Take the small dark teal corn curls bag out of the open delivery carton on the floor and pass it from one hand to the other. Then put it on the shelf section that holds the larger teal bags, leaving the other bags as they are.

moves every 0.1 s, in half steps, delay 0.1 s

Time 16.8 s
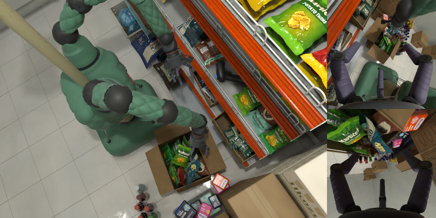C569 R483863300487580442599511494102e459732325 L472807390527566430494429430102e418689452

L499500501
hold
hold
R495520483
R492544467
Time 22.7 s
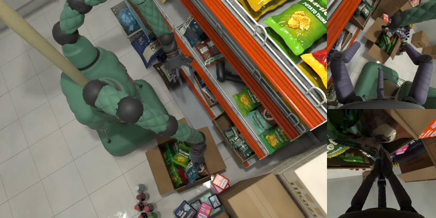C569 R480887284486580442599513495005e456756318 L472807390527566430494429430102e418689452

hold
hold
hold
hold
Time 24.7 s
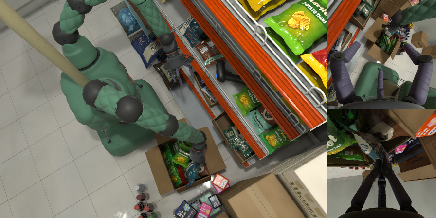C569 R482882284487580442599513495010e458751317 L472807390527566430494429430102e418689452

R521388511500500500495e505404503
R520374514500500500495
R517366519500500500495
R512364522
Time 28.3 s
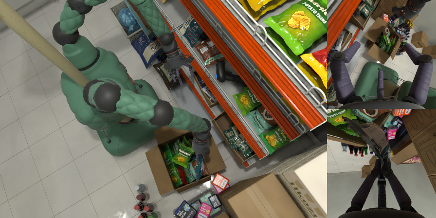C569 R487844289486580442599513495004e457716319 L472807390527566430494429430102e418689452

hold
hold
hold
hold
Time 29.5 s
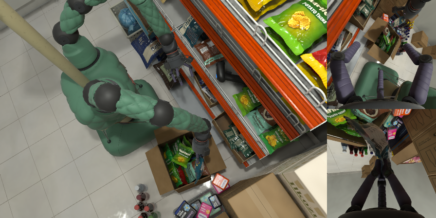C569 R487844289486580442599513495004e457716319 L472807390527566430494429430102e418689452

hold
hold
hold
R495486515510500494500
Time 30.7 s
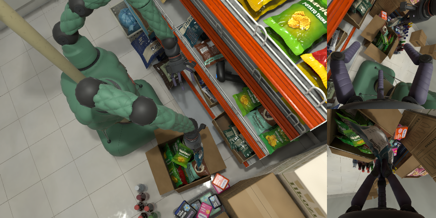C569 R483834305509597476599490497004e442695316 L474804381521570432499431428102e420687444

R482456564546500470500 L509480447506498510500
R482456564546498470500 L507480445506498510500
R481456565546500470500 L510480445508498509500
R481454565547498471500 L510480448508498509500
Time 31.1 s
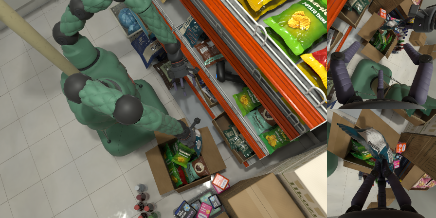C569 R480828315525597499597475493004e432688315 L475802372517574435504433426102e421684436

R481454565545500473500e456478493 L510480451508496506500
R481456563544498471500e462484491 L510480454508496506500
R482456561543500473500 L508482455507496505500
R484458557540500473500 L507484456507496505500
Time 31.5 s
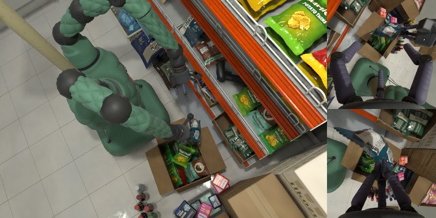C569 R478821325538590522592464486004e425684314 L477799364515578439508437423102e421682428

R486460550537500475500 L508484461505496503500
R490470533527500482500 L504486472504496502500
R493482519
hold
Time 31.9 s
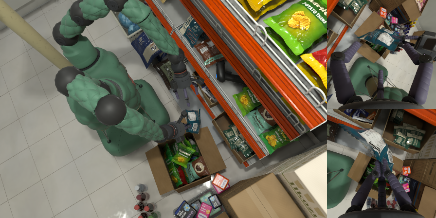C569 R476817331548581535588457480004e422684313 L478798359515579441511440421102e420681423

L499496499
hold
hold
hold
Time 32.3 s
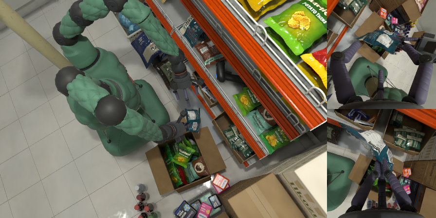C569 R476817332548580536588456480004e422684313 L478797359515579441511440421102e420681423

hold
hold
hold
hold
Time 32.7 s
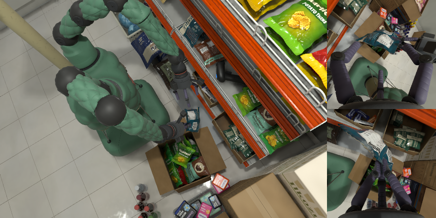C569 R476817332548580536588457480004e422684313 L478797359515579441511440421102e420681423

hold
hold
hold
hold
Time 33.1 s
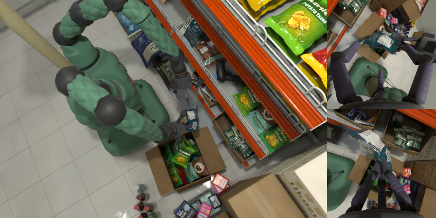C569 R476817332548580536588457480004e422684313 L478797359515579441511440421102e420681423

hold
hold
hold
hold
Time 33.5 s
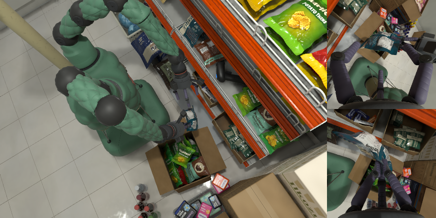C569 R476817332548580536588457480004e422684313 L478797359515579441511440421102e420681423

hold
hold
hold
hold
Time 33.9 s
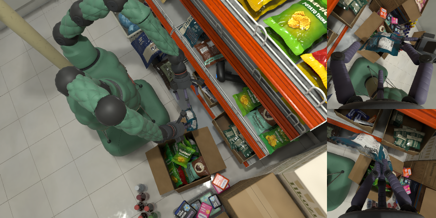C569 R476817332548580536588457480004e422684313 L478797359515579441511440421102e420681423

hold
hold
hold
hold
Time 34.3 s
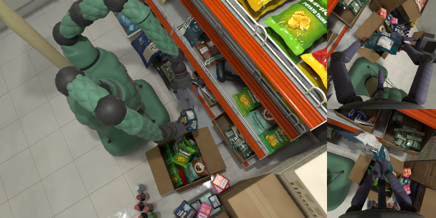C569 R476817332548580536588457480004e422684313 L478797359515579441511440421102e420681423

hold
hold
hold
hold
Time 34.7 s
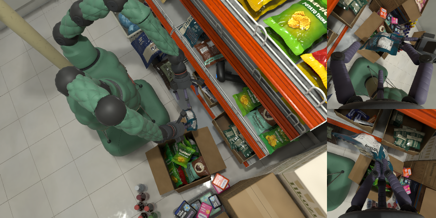C569 R476817332548580536588457480004e422684313 L478797359515579441511440421102e420681423

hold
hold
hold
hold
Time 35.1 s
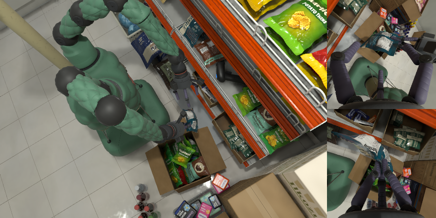C569 R476817332548580536588457480004e422684313 L478797359515579441511440421102e420681423

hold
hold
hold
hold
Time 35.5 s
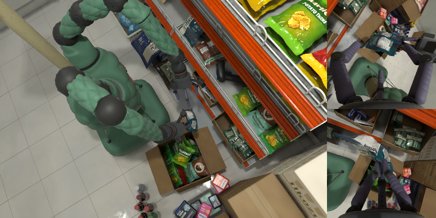C569 R476817332548580536588457480004e422684313 L478797359515579441511440421102e420681423

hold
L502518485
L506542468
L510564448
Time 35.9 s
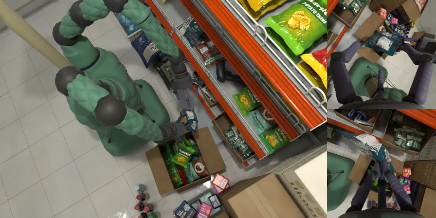C569 R476817332548580536588456480004e422684313 L479800357515579441511440421102e422684422

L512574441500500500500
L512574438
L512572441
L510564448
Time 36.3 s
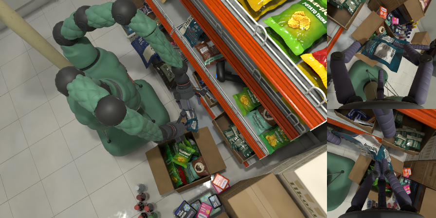C569 R476817332548580536588457480004e422684313 L481812348515580441511440421102e426695413

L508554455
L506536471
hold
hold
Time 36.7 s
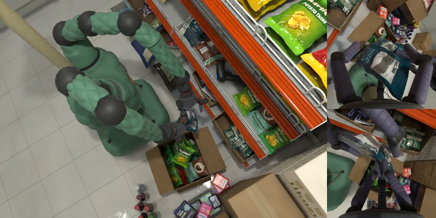C569 R476817332548580536588457480004e422684313 L482819342515580441511440421102e428702409

L499498499500500500460
L499496499500500500460
L497496500500500500460
hold
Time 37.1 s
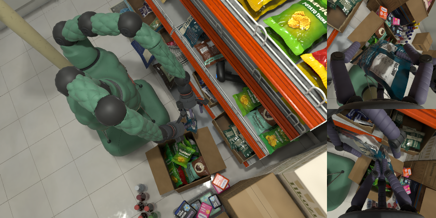C569 R476817332548580536588457480004e422684313 L483820342515580441511440421099e428702408

L497496500500500500460
L499496501500500500460
L499496501500500500460
L499496501500500500460
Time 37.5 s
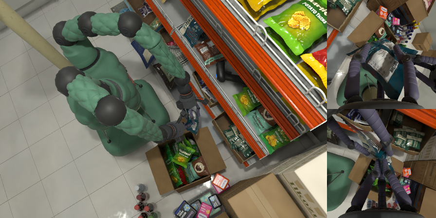C569 R476817332548580536588456480004e422684313 L482819342515580441511440421062e428702408

L497498500500500500460
L497496500499500499460
L497496500499500499490
L499496501500500500490
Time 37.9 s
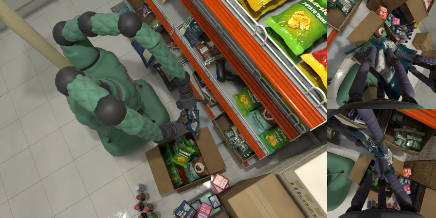C569 R476817332548580536588457480005e422684313 L482819342515579441511440421021e428702408

L500498503500500500490
L500498503501500499490
L499498501501500499490
L497496500500500500490
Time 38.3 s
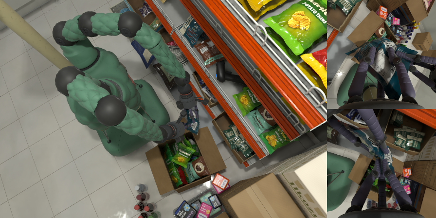C569 R476817332548580536588457480005e422684313 L482820342515580441510440421030e428702408

L497496500500500500490
L499496501500500500490
L500496503500500500490
L499496501500500500490
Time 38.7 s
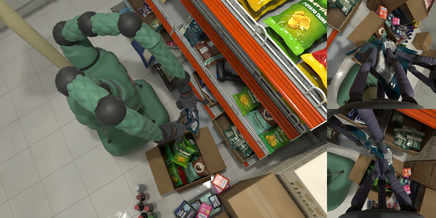C569 R476817332548580536588457480005e422684313 L482819342514580441511440421025e428702408

L499498501500500500490
L499498501499498499491
L500498503499498499490
L500496503500500497491
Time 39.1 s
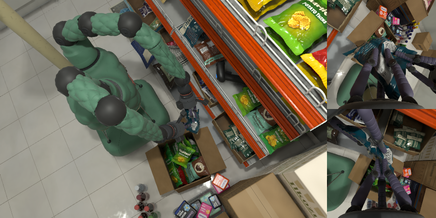C569 R476817332548580536588457480005e422684313 L482820342514579441511439421014e428702408

L500496503501500499493
L500496503501500499493
L500496503500498500493
hold
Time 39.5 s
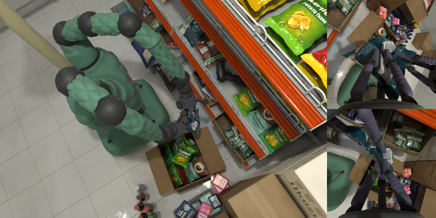C569 R476817332548580536588457480005e422684313 L482819342515580441510440421013e428702408

L500498503500498500493
L500498503500500500493
L500498503500500500493
hold
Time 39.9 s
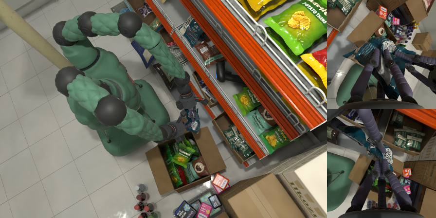C569 R476817332548580536588457480005e422684313 L482820342514580441511440421011e428702408

L501496504501500499494
L501496504501500499494
L501496504501498499495
hold
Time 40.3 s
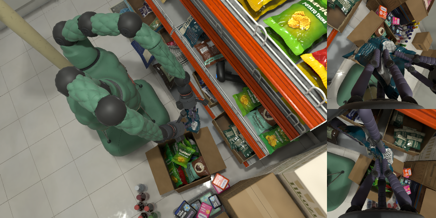C569 R476817332548580537588456480005e422684313 L482820342514580441510440421010e428702408

hold
hold
hold
hold
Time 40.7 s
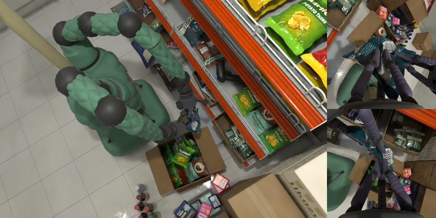C569 R476817332548580537588456480005e422684313 L482820342514580441511440421010e428702408

hold
hold
hold
hold
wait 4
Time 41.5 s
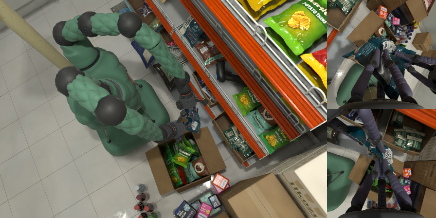C569 R476817332548580536588456480005e422684313 L482819342514580442511440421010e428702408

hold
hold
hold
hold
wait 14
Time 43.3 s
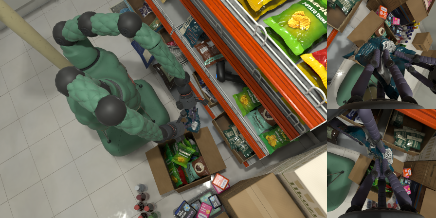C569 R476817332548580536588456480006e422684313 L482819342514580441511440421010e428702408

hold
hold
hold
hold
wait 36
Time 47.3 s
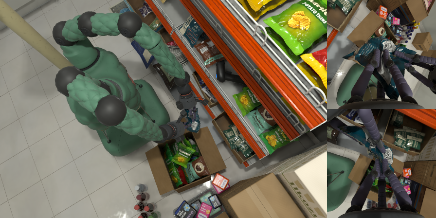C569 R476817332548580536588456480006e422684313 L482819342514580442511440421010e428702408

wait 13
R497496497500500500540
R497496497500500500540
R497494497500500500540
R497494497500500500540
R496494498500500500540
R496496498500500500540
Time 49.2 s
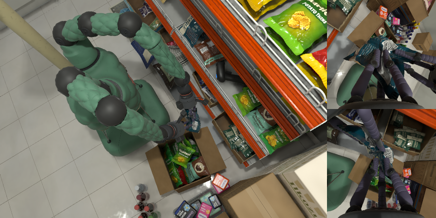C569 R476817332548580537588457480030e422684313 L482820342515580442511440421009e428702408

R497496500500500500540
R499498501500500500540
R499496501500500500534
hold
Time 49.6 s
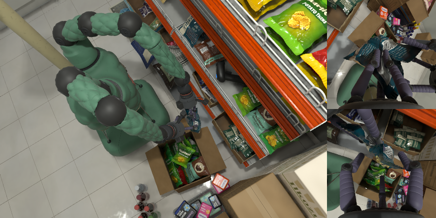C569 R476817332548580537588457480102e422684313 L483820342515580442511440421009e428702408

hold
hold
R497496497500502500500
R489486475499508499500
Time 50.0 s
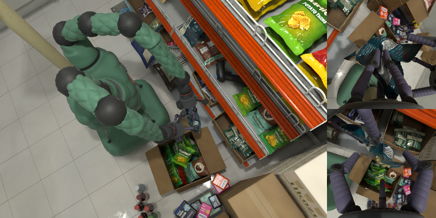C569 R476817332548580537588457480102e422684313 L482820342515580442511440421009e428702408

R476474449496516498500
R465460422493522498500
R457452407492526497500 L497494503499500499500
R453448397489528497500 L496472514496496496500
